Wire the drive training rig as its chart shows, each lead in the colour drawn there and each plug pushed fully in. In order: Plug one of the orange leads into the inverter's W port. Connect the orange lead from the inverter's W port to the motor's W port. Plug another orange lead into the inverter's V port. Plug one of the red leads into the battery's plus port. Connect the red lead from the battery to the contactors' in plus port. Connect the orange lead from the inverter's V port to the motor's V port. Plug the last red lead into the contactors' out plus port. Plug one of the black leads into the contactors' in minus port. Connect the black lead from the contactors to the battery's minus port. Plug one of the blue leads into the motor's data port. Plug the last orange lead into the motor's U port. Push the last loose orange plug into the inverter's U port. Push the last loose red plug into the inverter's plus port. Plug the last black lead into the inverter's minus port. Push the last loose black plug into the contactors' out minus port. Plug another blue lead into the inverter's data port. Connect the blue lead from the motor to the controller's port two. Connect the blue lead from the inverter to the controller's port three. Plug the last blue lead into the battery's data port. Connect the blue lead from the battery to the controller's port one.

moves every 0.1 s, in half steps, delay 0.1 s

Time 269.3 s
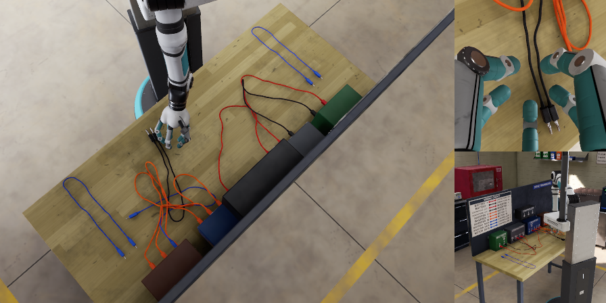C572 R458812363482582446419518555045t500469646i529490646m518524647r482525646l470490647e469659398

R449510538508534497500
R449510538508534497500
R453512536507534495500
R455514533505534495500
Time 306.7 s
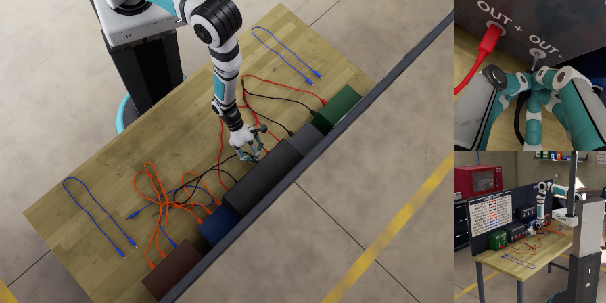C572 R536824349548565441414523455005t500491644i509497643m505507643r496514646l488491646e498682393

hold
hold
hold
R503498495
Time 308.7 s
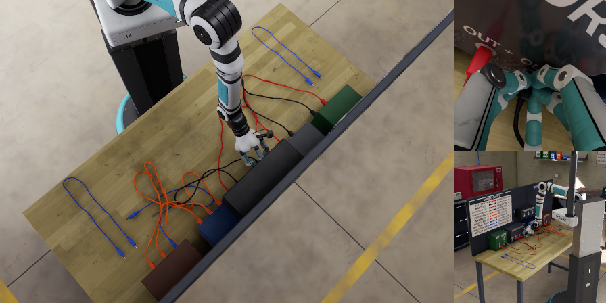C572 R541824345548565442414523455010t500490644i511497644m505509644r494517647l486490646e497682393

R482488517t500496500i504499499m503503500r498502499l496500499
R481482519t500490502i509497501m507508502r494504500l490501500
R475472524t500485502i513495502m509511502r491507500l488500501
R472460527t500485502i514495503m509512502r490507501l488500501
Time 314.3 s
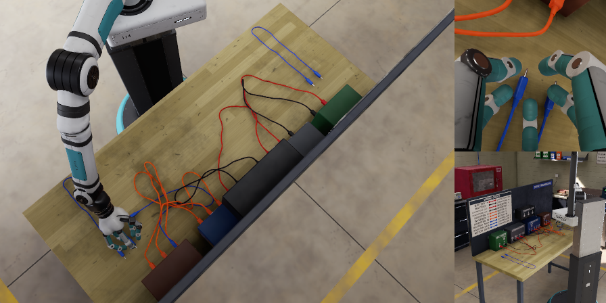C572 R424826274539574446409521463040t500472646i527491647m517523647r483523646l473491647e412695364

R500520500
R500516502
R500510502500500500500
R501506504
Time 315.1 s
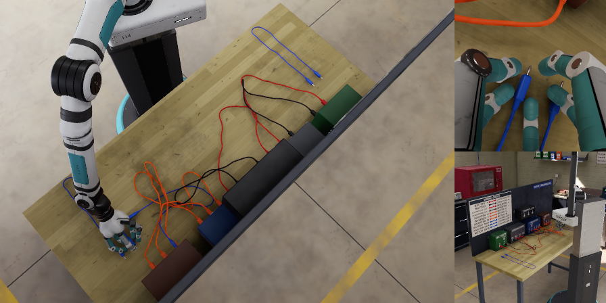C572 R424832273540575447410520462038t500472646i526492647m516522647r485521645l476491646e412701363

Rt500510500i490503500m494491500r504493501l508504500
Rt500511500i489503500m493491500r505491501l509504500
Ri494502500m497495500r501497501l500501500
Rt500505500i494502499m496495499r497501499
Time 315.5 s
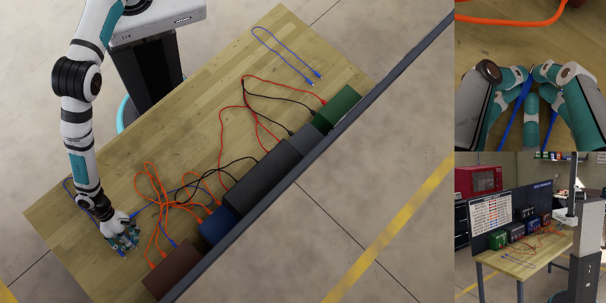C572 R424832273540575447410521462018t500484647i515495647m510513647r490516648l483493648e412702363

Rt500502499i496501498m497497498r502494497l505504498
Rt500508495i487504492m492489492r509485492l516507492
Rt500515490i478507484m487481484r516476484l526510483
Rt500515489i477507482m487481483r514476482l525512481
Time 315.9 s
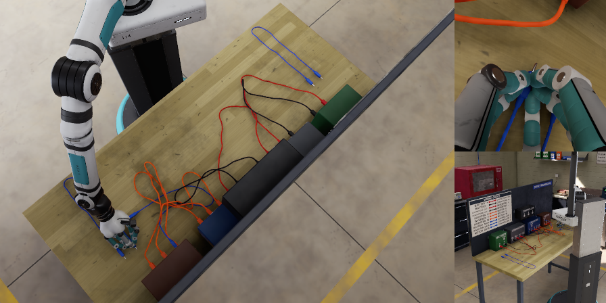C572 R424832273540575447410521462007t500490645i509497645m505508644r494514646l488492646e412702363

Rt500513491i480507485m489484486r511478484l522512484
Rt500516488i475508479m486480481r514474478l526514478
Ri475508480
hold
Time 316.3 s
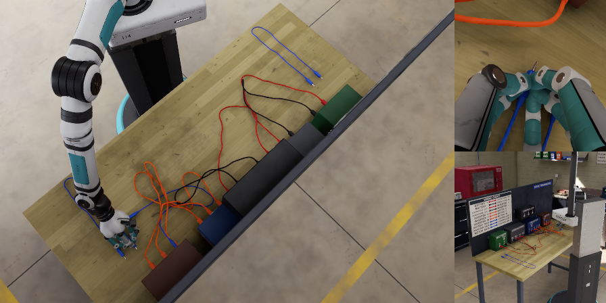C572 R424832273540575447410521462003t500492643i508497644m504506643r495513645l489492645e412702363

hold
R500486502r514475479
R503474504
R503462506
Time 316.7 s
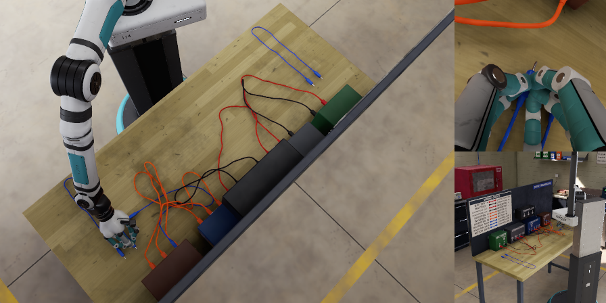C572 R424830273540575447410521462003t500492643i508497644m504506643r496513645l489492645e412701363

R506452509
R511440519
R519430527
R529426540
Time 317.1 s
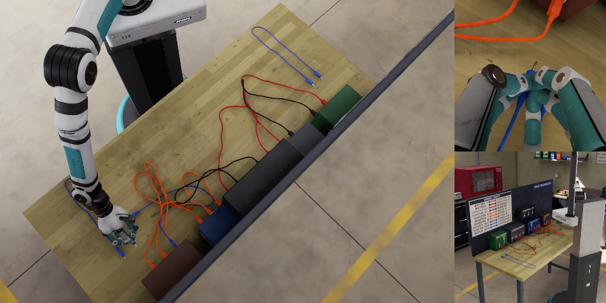C572 R426819276540575446410520462003t500492643i508497644m504506643r496513645l489492645e413690364

R539428553
R546436562500498498500
R551446567500496498500
R556458570
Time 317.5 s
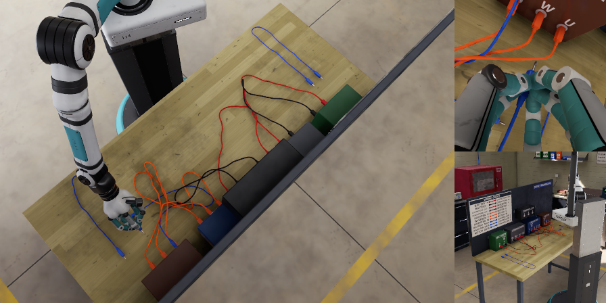C572 R434805287540574446410521461003t500492643i508497644m504506643r496513645l489492645e417670368

R560466573500498498500
R564472573498496498500
R566478573
R568486572500496498500
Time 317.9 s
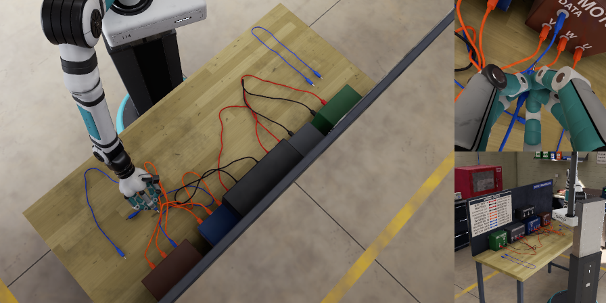C572 R448798303542573446411521459003t500492643i508497644m504506643r496513645l489492645e424658373

R570490570
R573494565500498498500
R577500563500496498500
R580506558
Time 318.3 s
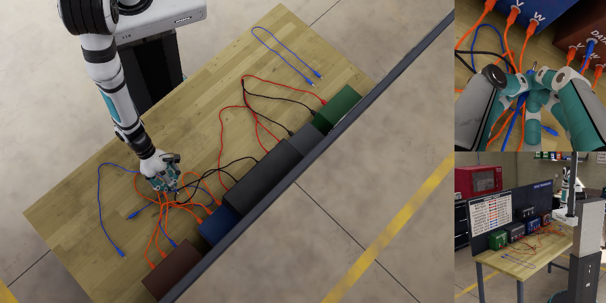C572 R464796318543573447412521457003t500492643i508497644m504506643r496513645l489492645e434652376

R581512552498498498500
R584518543498498498500
R588524533500496498500t500515490
R590530516
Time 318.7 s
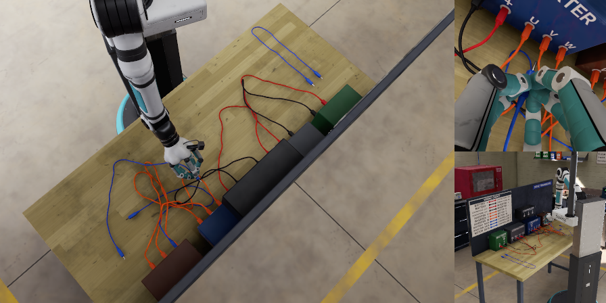C572 R483800328545572447413522456003t500492643i508497644m504506643r496513645l489492645e449653377

R587532500
R575532486
R559530476m487481482
R541522475
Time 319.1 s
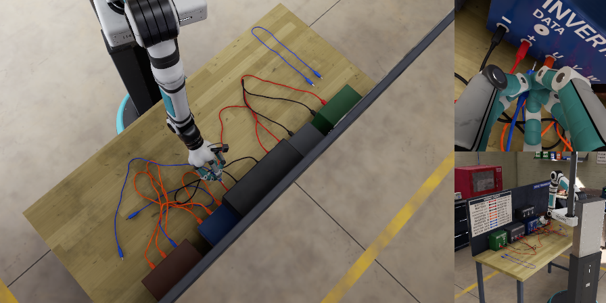C572 R501807327546572448414522455003t500492643i508497644m504506643r496513645l489492645e464661377

R527514478
R512506488t500513491i478507483m488483485r512477482l523513482
R502500498t500509494i483505488m491487490r509481487l518511487
R498498500498500500500
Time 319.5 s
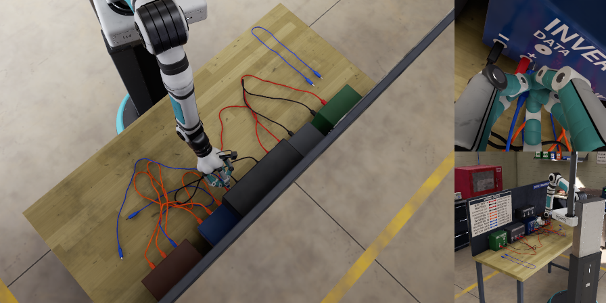C572 R507810323546572448414522455003t500492643i509497644m504506643r496513645l489492645e468666377

hold
hold
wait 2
R494498501
hold
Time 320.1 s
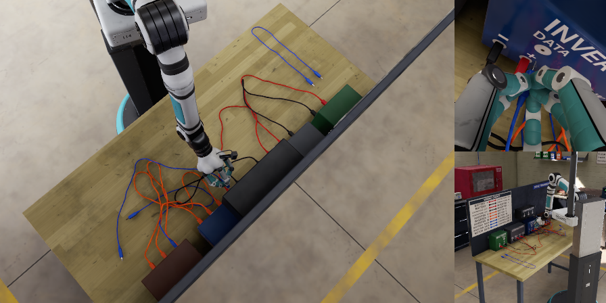C572 R507810323545572447414521455003t500492643i509497644m504506643r495513645l489492645e468666377

hold
hold
R503498495500504498500
R508498489498506498500
R510498488498504498500
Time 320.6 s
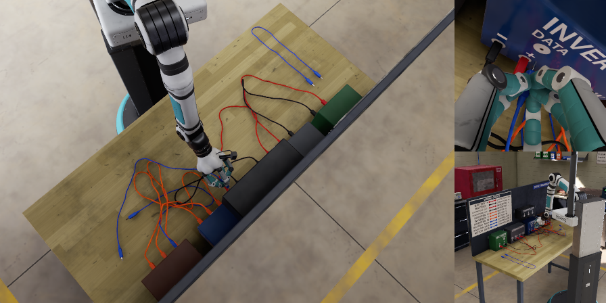C572 R507810322545571447413522456003t500492643i509497644m504506643r495513645l489492645e468666377

R509498491
R505496491
R503498493
R503498495
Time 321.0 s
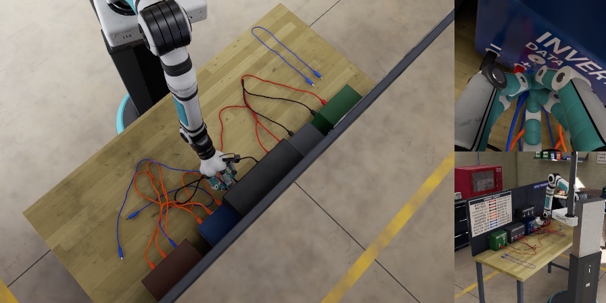C572 R509810320545571445412522457003t500492643i509497644m504506643r495513645l489492645e469667377

R503498495
R505498493
R505498493498500498500
R505498491495500497500t500511492i480507485m490485487r511478484l521512484
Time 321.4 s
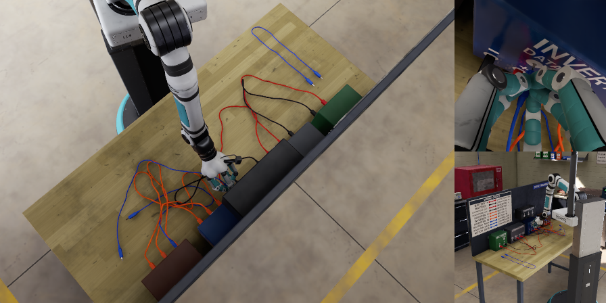C572 R511811319545571445412522457003t500492643i509497644m504506643r495513645l489492645e470668377

R507498491t500513491i477507482m488483484r513476481l524513481
R509498491497500496500t500515489i475508479m487481481r514474478l526514478
R510496488
R510496486i475508480m487481482
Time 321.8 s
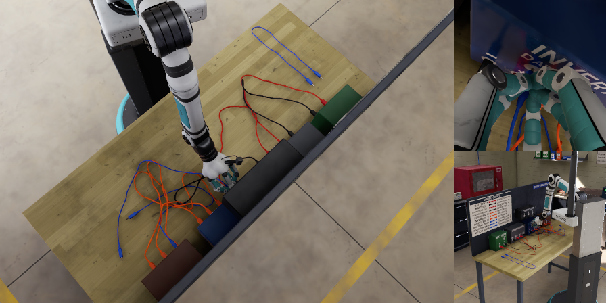C572 R511811318546569444413523457003t500492643i508497644m503506643r495513645l489492645e470669377

R512498486
hold
R508498489
hold
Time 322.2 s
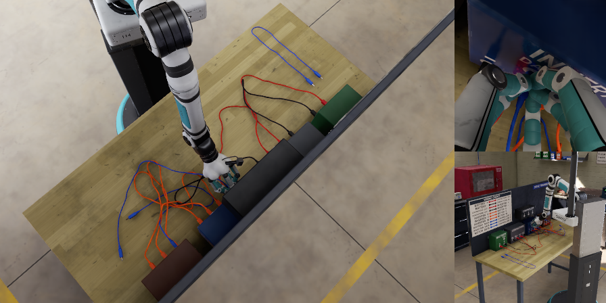C572 R512811317546569444413523457002t500492643i508498644m503506642r495512645l489492645e470669377

hold
R505498493t500512491i479507483m490484485r512478481l523512481
R500498498t500499498i494502493m498496495r503490492l509507492
R498498500t500485503i512496501m509511503r492505500l491501500
R496496501t500480504i518494503m513517505r488510502l485498502
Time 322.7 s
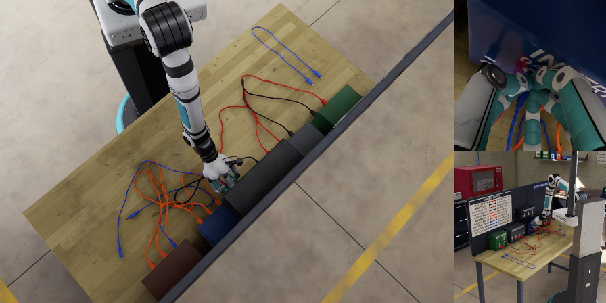C572 R512811317546569444413523457003t500491643i509497643m504506642r495513644l489491645e470669376

R493496505i518495504r487511503l484499502
R493492505i519494505r490509502l487500502
R494492503i517495505r497503501l495501501
R493492505i516495504r501500500l500501500
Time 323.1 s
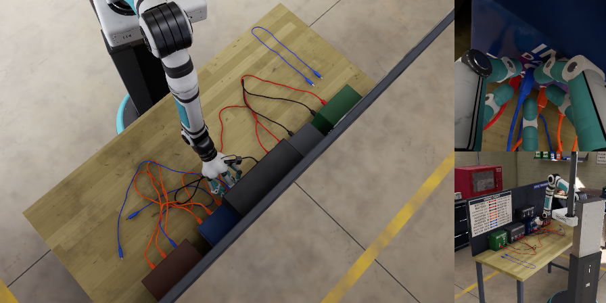C572 R511810318546568444413523456040t500472646i520494644m515522647r482523646l473491646e470669376

R489488510i514495504
R484482515i511496503
R475470522
R470460527i496501499
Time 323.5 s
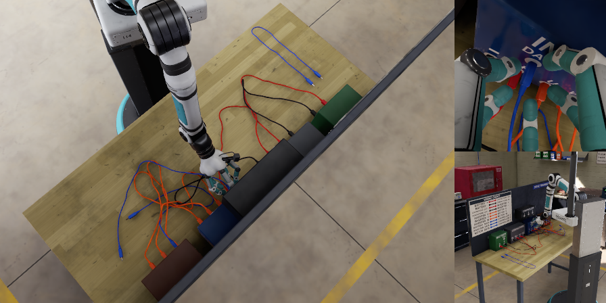C572 R509808320546568444413523456041t500471647i535489648m516523647r483524647l472492646e469666377

R472458529i492503498
R477462524i492503498
R486476514
R493492505
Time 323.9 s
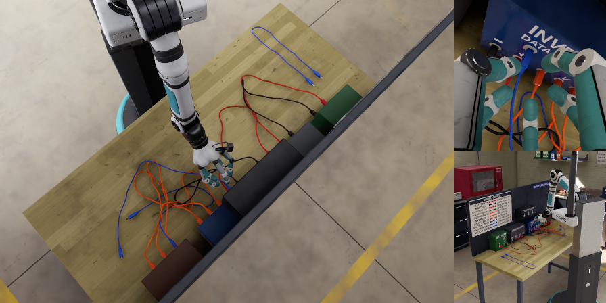C572 R504800326546568443413523456041t500471647i530491647m516523647r483523647l473492646e465657380

hold
Ri499500500
R496498503500502500500
R491494506500506500500
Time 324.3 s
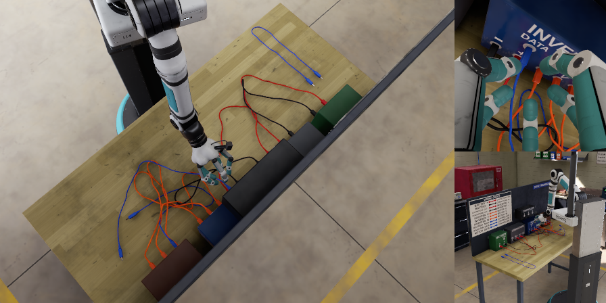C572 R503799326546568444413523456041t500471647i528491647m516523647r483523647l473492646e465656381

R483492509500512500500
R469494509500520500500
R460496504500526500500
R451498498502532502500
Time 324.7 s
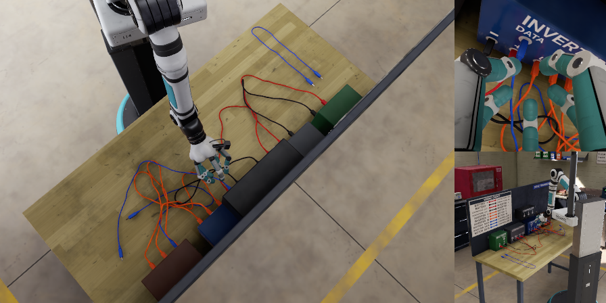C572 R499798327541569440409523465041t500471647i527491647m516523647r483523647l473492646e465655382

R444500491502534502500
R439504485500536500500
R436506482500538500500
R436508478502536502500
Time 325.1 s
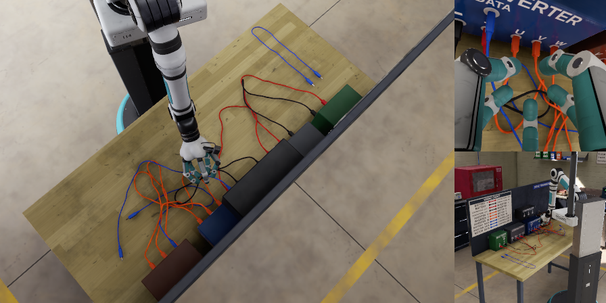C572 R487799325524569432403523489041t500471647i527491647m516523647r483523647l473492646e465654382

R437510475502536502500
R437512474502536502500
R437512474502536500500
R437512474500536500500
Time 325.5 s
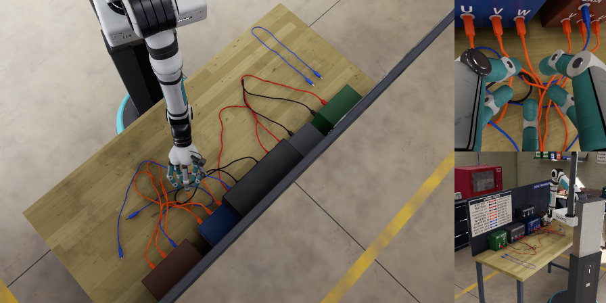C572 R473801319505571430404522516041t500471647i527491647m516523647r483523647l473492646e463656380

R437512472500536502500
R438516469502536502500
R438518469502538500500
R438518469502536500500
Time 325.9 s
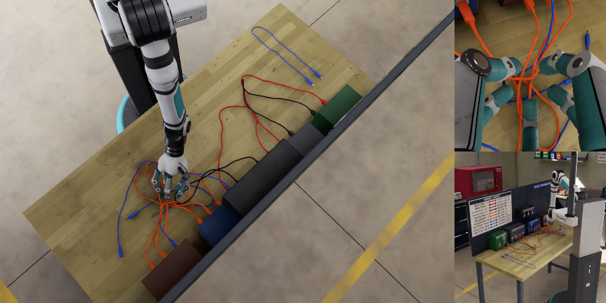C572 R459805313485572432412522542041t500471647i527491647m516523647r483523647l473492646e460660376

R440518469502536500500
R440518469502536500500
R442520469502536500500
R445522470500536500500
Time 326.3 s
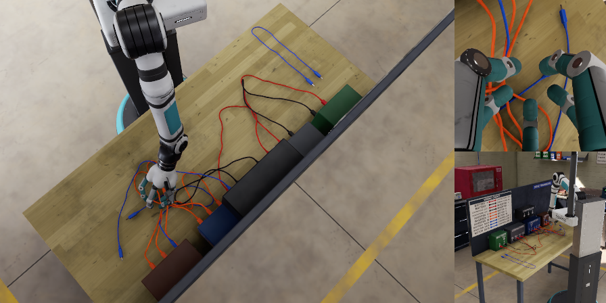C572 R445809306467573440427521565041t500471647i527491647m516523647r483523647l473492646e457666372

R447524470500536500500
R449526472502536498500
R455528473502534498500
R462528478500532500500
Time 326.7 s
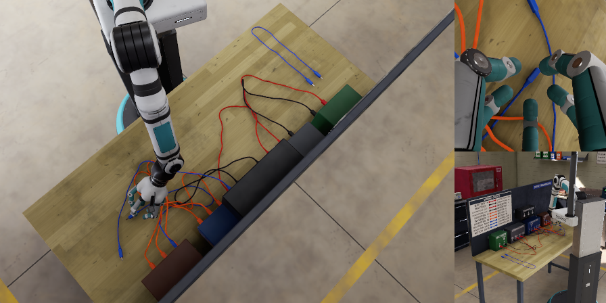C572 R433815299453574452448521583041t500471647i527491647m516523647r483523647l473492646e453675368

R471528484500528500500
R483524493500522500500
R491520497500516500500
hold
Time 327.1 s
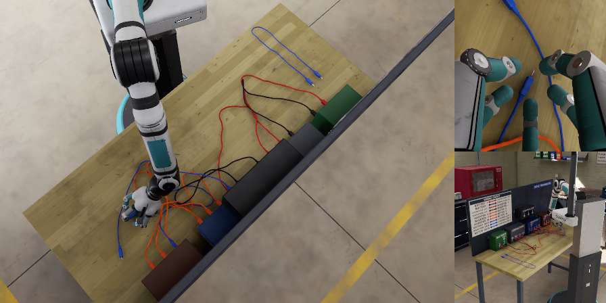C572 R427822295444574463467521592041t500471647i527491647m516523647r483523647l473492646e451685365

R498500500
hold
hold
R489506508500504498500
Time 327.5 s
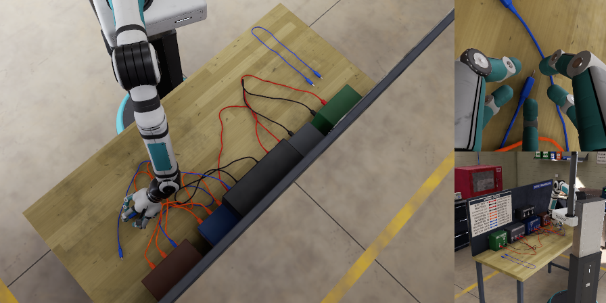C572 R427823295443574465470521593041t500471647i527491647m516523647r483523647l473492646e451687365

R480514513500506498500
R476522514500508500500
R481526511500506500500
R491526506
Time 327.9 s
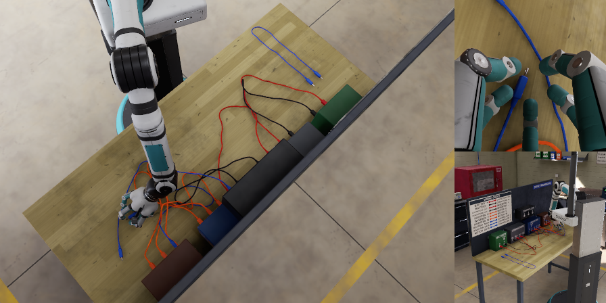C572 R423827297441574468475521594041t500471647i527491647m516523647r483523647l473492646e450689364

R497522505500502500500
R498516502
R500512500
R498506502
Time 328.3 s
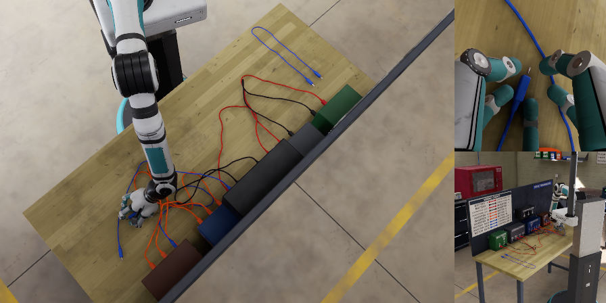C572 R422831298441574469476521595040t500471647i527491647m516523647r485523646l474491646e450694363

Rr497500501
Rl497500502
Rt500502500i498500500m499498500r497500501l498500502
Rt500505500i495502500m497495500r500497501l502502501
Rt500508500i492503500m495493500r502494501l505503501
Rt500510500i490503500m494491500r504492501l507504501
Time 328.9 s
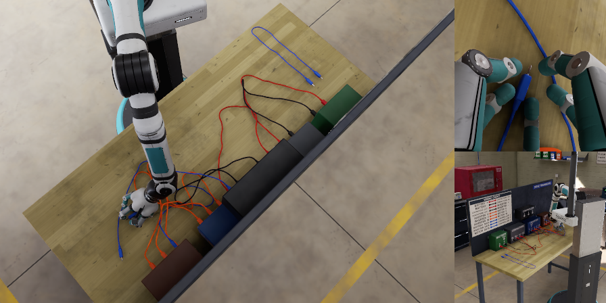C572 R422832298441575469476521595036t500473647i526492647m515521647r486522646l477491646e450694363

Rt500511500i489503500m493490500r505491501l509504501
R498500500t500506500i494502499m496495499r501497500l502501500
Rt500505500i494502499m496495499r497501499l498500499
Rt500502499i496501498m497496498r502494497l506504497
